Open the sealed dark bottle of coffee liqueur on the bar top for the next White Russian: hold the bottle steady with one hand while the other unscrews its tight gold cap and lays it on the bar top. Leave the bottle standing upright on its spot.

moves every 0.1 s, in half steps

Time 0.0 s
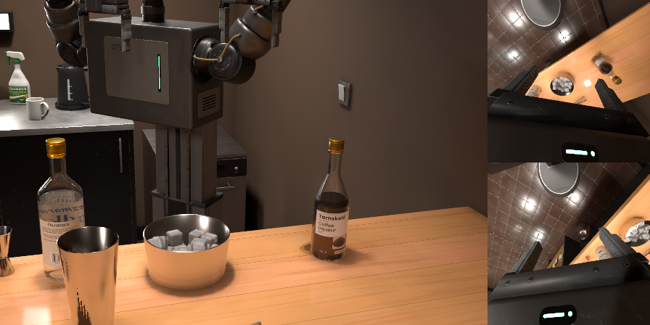C519 R417556602500600500589500455110e366485644 L502547571500600500589500454110e542487621

hold
L500500497500506500500
L503502492499516502496
L507506480500536503500
L513508470499556504492e500500493
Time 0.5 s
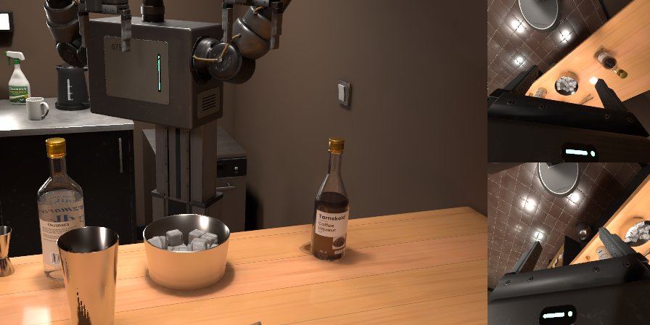C519 R417556602500600500589500455110e366485644 L503548569498600500579501439103e543488620

L519514459496574505500e500502490
L524518453495588504496
L526520449495594504500
L530520450494596505496
L532524451492596504500
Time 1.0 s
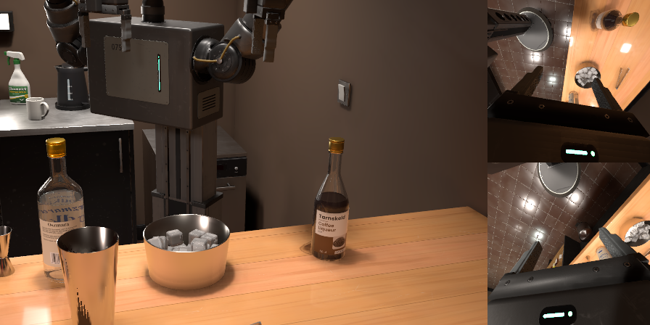C519 R417556602500600500589500455110e366486644 L510552556493600499513500401094e543489616

L535528451492596501496
L538530454491596498500
L538530456491596498496
L540532458491596498500
L543534460491594498496e515518471
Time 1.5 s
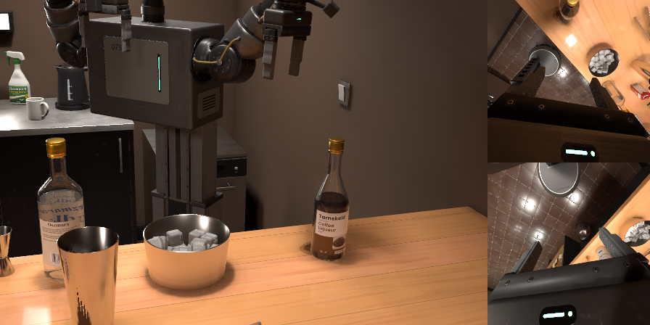C519 R417556602500600500589500455110e366486644 L520560545492600499435494424082e544491610

L548538461491594496500e516522469
L551540463491596496496
L553542467494596495500e505514474
L553542470495596494496e512518471
L553544473495594494500e509518472
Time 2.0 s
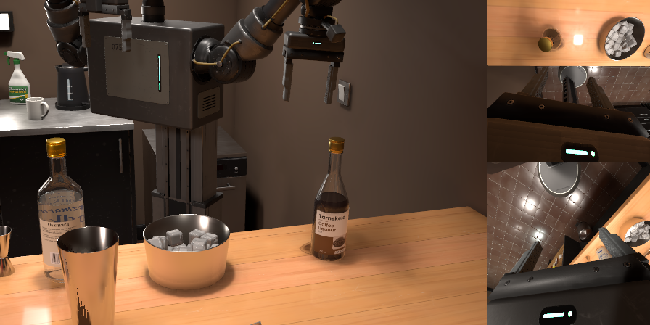C519 R417556602500600500589500455110e366485644 L533571536495600499400495498074e547496602

L557546475496594492497e511520473
L554542478498590493500e511522473
L551538483500580493500e507516478
L541530489499562494500
L526520495501542496500
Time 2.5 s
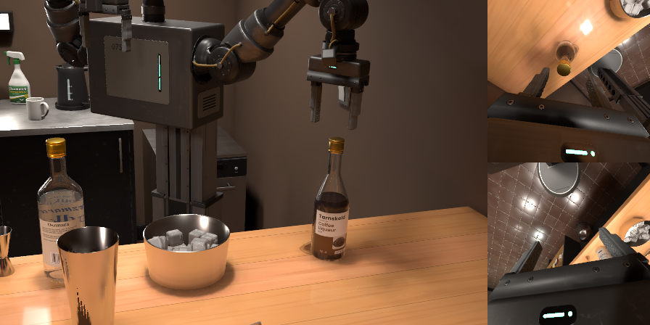C519 R418556601500600500589500455110e366485644 L545581531499600500421499561071e548500596

L511510499500524497500
L503502500
hold
hold
hold
L501512498500500500494
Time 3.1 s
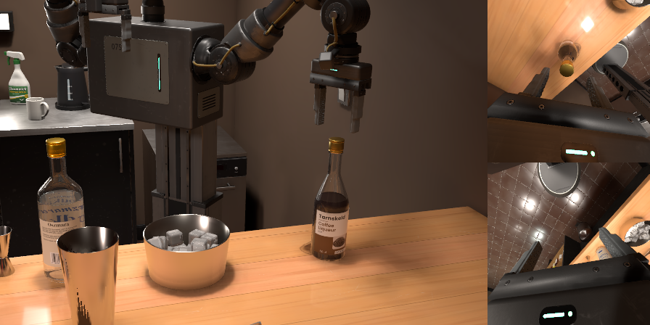C519 R417556602500600500589500455110e366485643 L546582531500600500425500566071e548500595

L501524498500500500484
L502536497
L504540495500500500489
L502536497
L501524498
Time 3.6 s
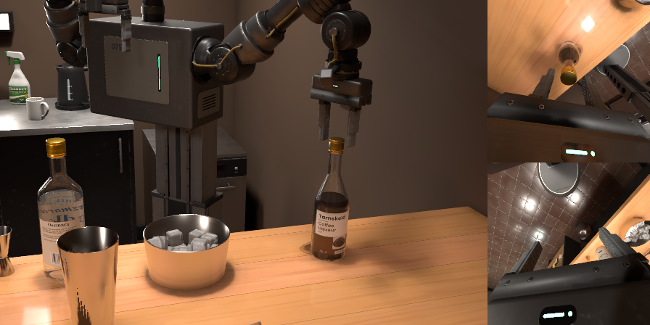C519 R417556602500600500589500455110e366485643 L547590530500600500425500566052e551504593

L500514500
L499506502500500500460
L499500502500500500460
L500498500500500500463
hold
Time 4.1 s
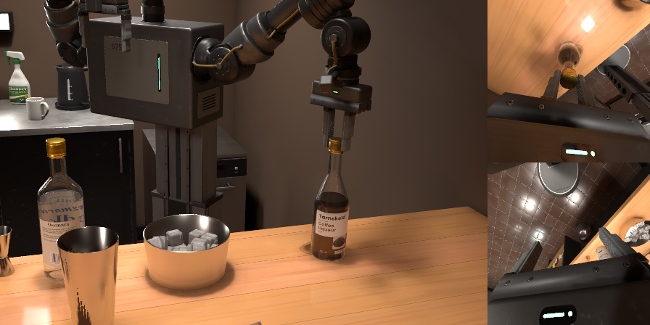C519 R417556602500600500589500455110e366485643 L547592530500600500425500566030e552505592

L500498500
R502504497501500498500 L500494500
R505510494501500496500 L499486502
R509520484502498491500 L497474500
R513526480501498488500 L493464502498504499500
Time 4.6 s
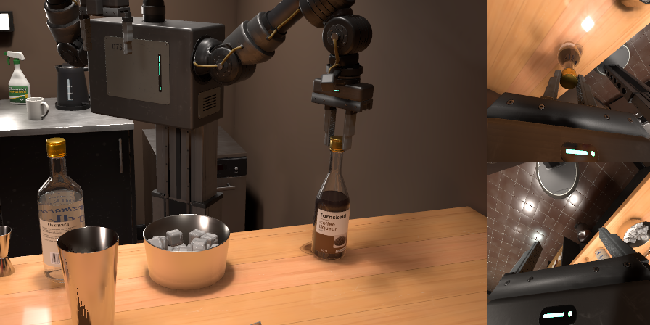C519 R419558600503600501589498455110e364487641 L547590530500600500425499566030e551504593

R517534475502498484500 L485462506498510499500
R521540473503500482500 L481462511500516500500
R525542471503500480500 L473472515500526500500
R529542469503502480500 L469484517500534500500e500496510
R532542471503502480500 L467492517500538500500e511506509
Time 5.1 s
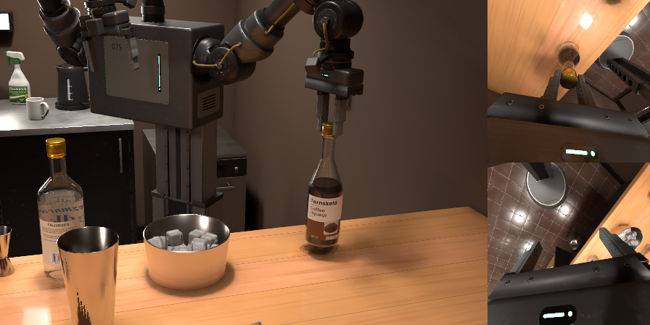C519 R425568592518598504588486455110e359497629 L542584532500600500438500579030e549500596

R534542476504502478500 L465494519500538500500
R535542477504504478500 L465494519500538500500
R533540477504504478500 L464494520500538500500
R534540478505506476500 L461492521500538500500e504500505
R535540481505508476500 L464492520502538501500e510508503
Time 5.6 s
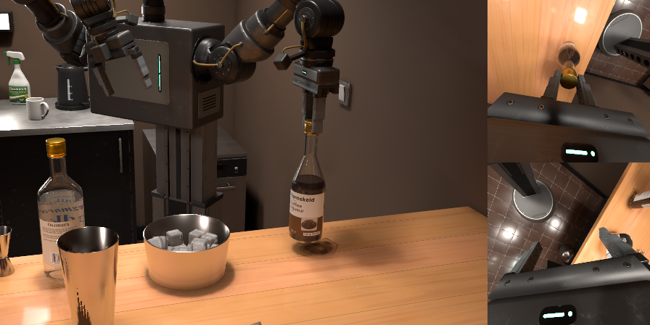C519 R434579586536593508583472451110e355511617 L534584537500600500468501595030e550500598

R539540479507508475500 L464494520502538501500
R540538480507508475500 L465496519500538500500
R542536482507510475500 L463494519500538500500
R541536483507512475500 L460492520500538500500
R541536483508514473500 L459492524500538500500e504502501
